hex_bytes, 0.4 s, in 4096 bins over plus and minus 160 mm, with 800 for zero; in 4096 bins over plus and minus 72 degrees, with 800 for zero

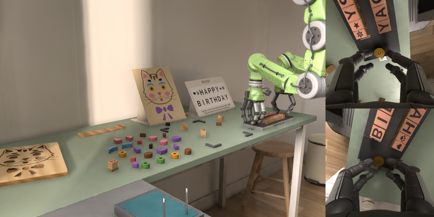R 608 370 1590, 1 100 3, -90 0 43, 29, tips 18 -23 147, 18 22 147, -18 23 147, -18 -23 147. L 403 370 1406, -4 100 -1, 39 0 -92, 30, tips 18 23 147, 18 -23 146, -18 -23 147, -18 23 147. Base. Camera 1170, 0 22 98, 100 0 0

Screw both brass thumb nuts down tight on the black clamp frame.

8298837FB7D67F442BC458008008008008008008008008008008008008018027FF800800800C37800800800800800800800800800800800800800800800
